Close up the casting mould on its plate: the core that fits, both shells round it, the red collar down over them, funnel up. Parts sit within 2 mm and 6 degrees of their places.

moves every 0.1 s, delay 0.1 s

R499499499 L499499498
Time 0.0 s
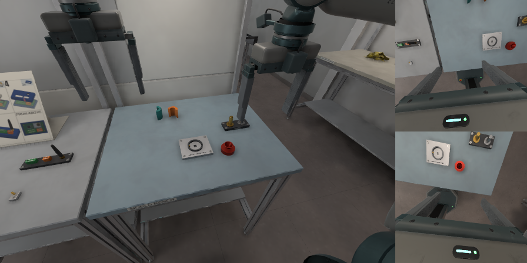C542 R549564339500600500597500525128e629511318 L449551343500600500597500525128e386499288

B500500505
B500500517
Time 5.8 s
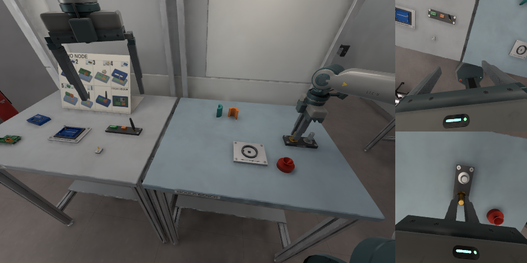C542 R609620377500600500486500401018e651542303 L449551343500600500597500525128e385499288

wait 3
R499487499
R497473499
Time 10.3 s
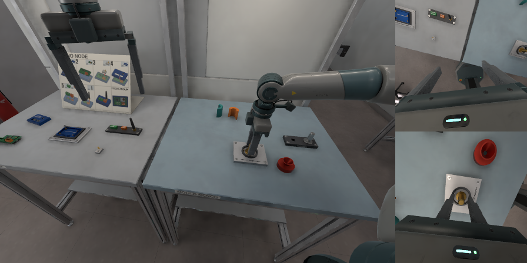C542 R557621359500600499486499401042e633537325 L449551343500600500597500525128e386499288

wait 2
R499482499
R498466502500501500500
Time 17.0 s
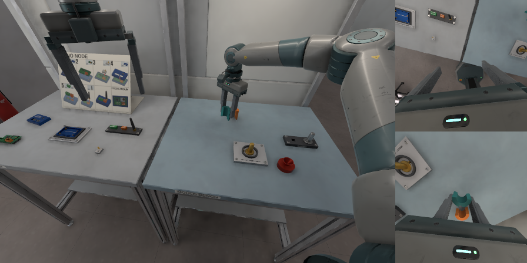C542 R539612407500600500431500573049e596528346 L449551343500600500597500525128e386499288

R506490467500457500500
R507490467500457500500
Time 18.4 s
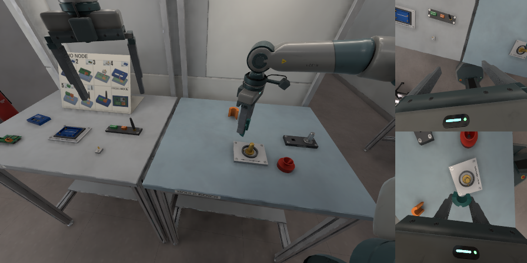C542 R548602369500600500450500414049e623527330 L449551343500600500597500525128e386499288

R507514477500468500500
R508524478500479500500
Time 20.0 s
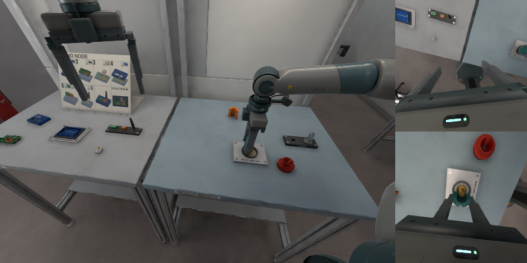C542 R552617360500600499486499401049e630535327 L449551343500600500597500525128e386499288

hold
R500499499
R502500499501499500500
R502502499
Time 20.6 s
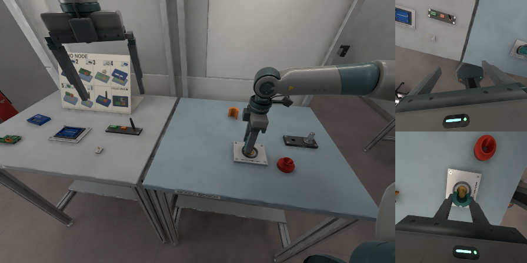C542 R553617360500600500486500401049e631535327 L449551343500600500597500525128e386499288

R500505499
R499505499
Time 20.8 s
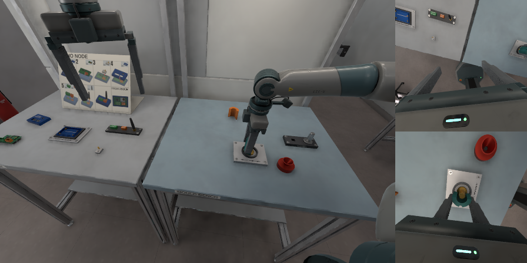C542 R553618360499600500486500401049e631536327 L449551343500600500597500525128e386499288

R499506499
R499506499
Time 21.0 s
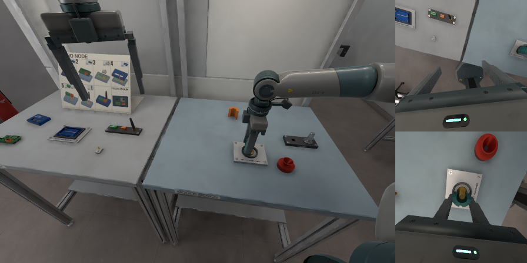C542 R553619360499600500486500401049e631537327 L449551343500600500597500525128e386499288

hold
R499501499
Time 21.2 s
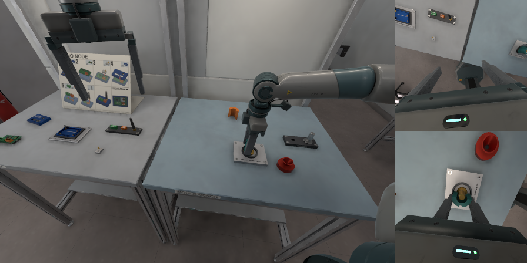C542 R553621360500600500486500401049e630537327 L449551343500600500597500525128e386499288

hold
hold
R500500499500500500523
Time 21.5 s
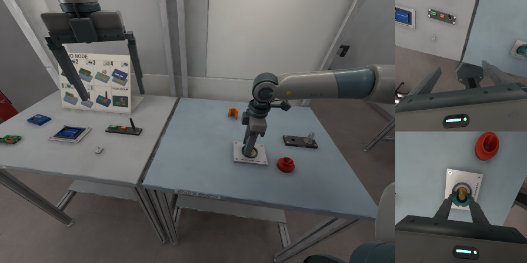C542 R553621360500600500486500401049e630537328 L449551343500600500597500525128e386499288

hold
hold
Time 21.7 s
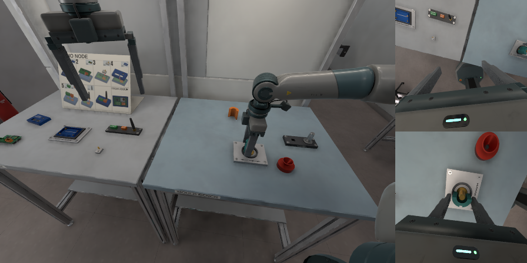C542 R553621360500600500486500401064e630537328 L449551343500600500597500525128e386499288

hold
hold
hold
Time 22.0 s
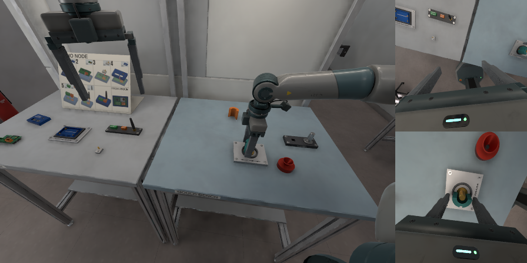C542 R553621360500600500486500401072e630537327 L449551343500600500597500525128e386499288

R499484499
R499469500
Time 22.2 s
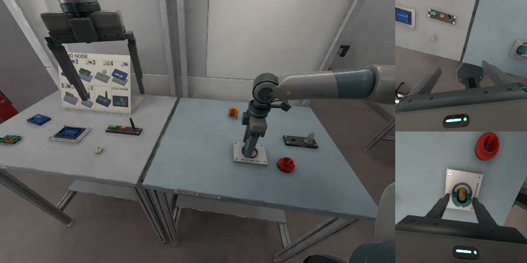C542 R553621360500600500486500401072e630537327 L449551343500600500597500525128e386499288

R499455507500499500500
R499453516500496500500
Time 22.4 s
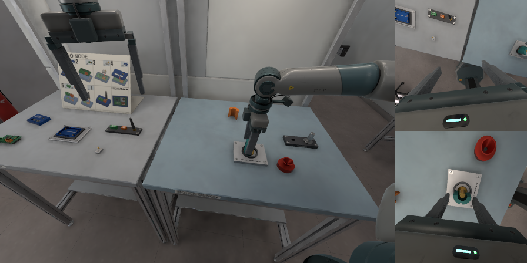C542 R553615360500600500486500401072e631536327 L449551343500600500597500525128e386499288

R498464531500486500500e486484508
R498480544500475499500
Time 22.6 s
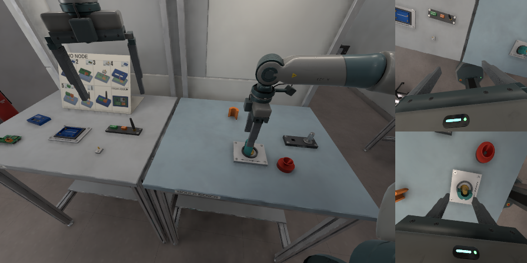C542 R553607364499600500489500401072e630533327 L449551343500600500597500525128e386499288

R498496553500469499500
R498504558500468500503
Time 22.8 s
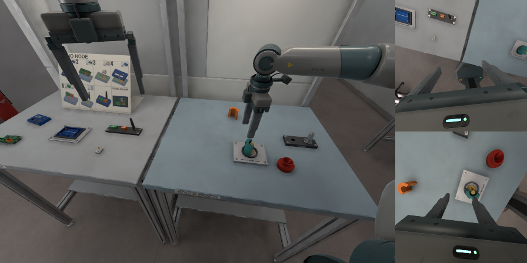C542 R553604372500600500506500400072e627531329 L449551343500600500597500525128e386499288

R498509559500469500500
R498510559501470500500
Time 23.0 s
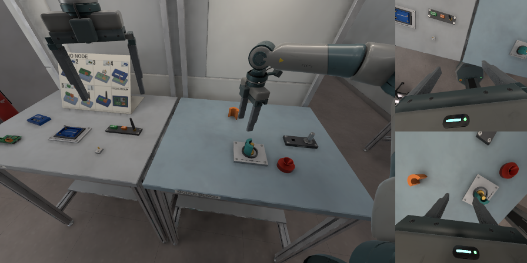C542 R553605382499600499525499403075e623532332 L449551343500600500597500525128e386499288

R498510558502470500500e465509524
R498510558502470500500e461508524
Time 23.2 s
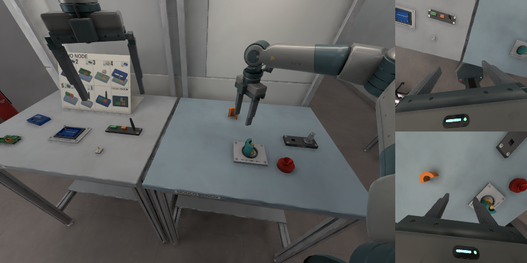C542 R552607393499600498543499410075e617533336 L449551343500600500597500525128e386499288

R499510559502470500500
R499510559502471500500
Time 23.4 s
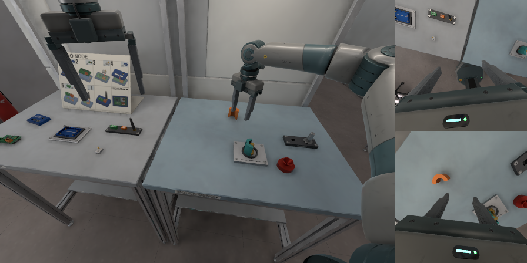C542 R552608401499600498555499416075e611535340 L449551343500600500597500525128e386499288

R498510554502473499500
R498508546502476499500
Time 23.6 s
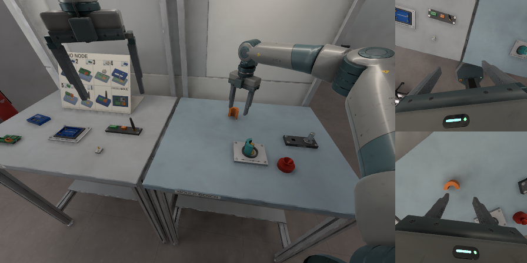C542 R552610414499600498572500431075e604536344 L449551343500600500597500525128e386499288

R499505530502484499500
hold
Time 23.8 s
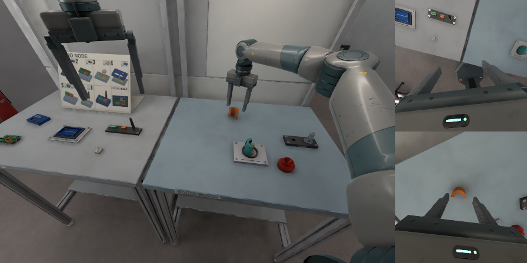C542 R551612422500600499581500442075e595539347 L449551343500600500597500525128e386499288

hold
hold
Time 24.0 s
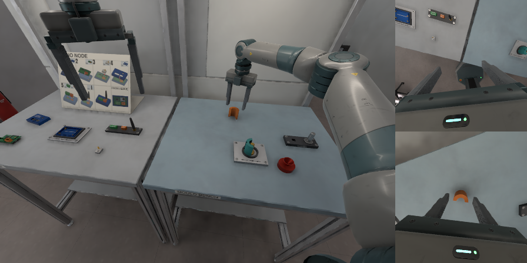C542 R552612424500600499584500445075e592540349 L449551343500600500597500525128e386499288

hold
R500513499
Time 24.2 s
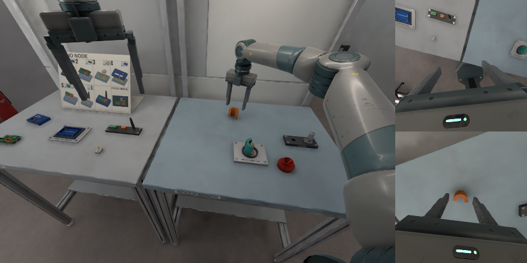C542 R551612424500600500584500445075e592540349 L449551343500600500597500525128e386499288

R500526499
R500533498
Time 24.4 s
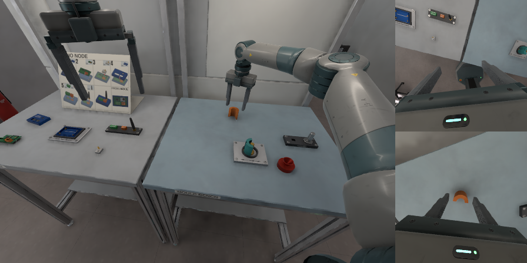C542 R552614424500600500584500445075e592540349 L449551343500600500597500525128e386499288

R500528499
R500517498
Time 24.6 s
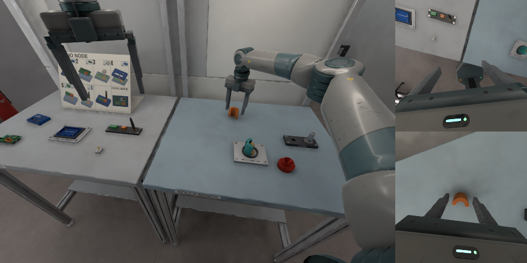C542 R552621424500600500583500445075e592544349 L449551343500600500597500525128e386499288

R499507498
hold
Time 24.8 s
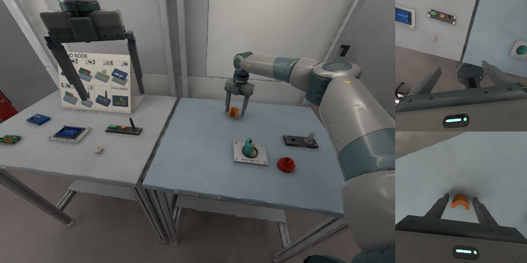C542 R552624424500600500583500445075e592546349 L449551343500600500597500525128e386499288

R499499498500500500461
hold
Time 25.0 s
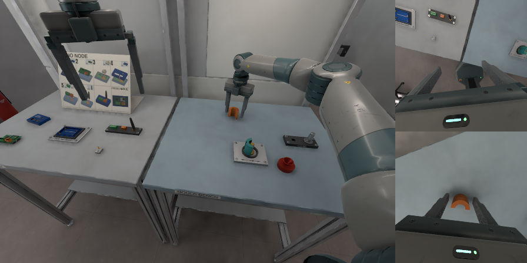C542 R552624424500600500583500445074e592546349 L449551343500600500597500525128e386499288

hold
hold
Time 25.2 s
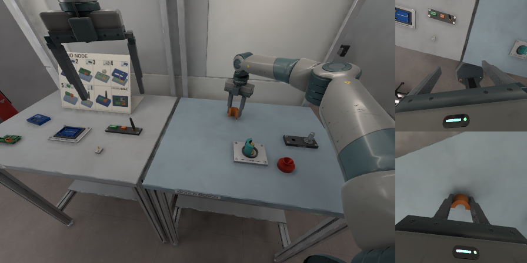C542 R552624424500600500583500445050e592546349 L449551343500600500597500525128e386499288

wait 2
R501487492
R503475483500502500500
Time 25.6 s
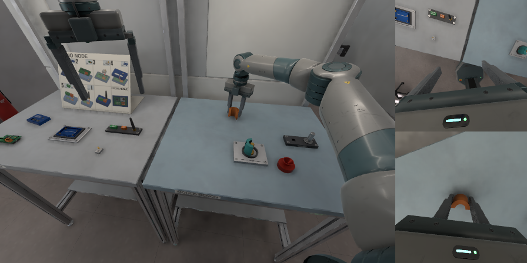C542 R552624424500600500583500445050e592546349 L449551343500600500597500525128e386499288

R506468469500512500500
R508469455500524500500e538477482
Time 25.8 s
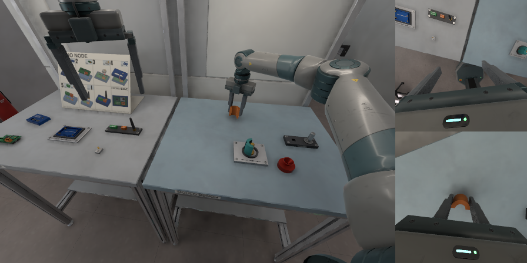C542 R552619421500600500583500444049e595544348 L449551343500600500597500525128e386499287

R510474446499530500500
R510477441499531501500
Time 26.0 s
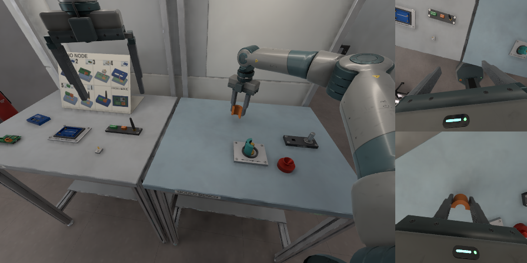C542 R554614413500600501572500431049e602540345 L449551343500600500597500525128e386499288

R510479440499529501500
R510479440499529501500
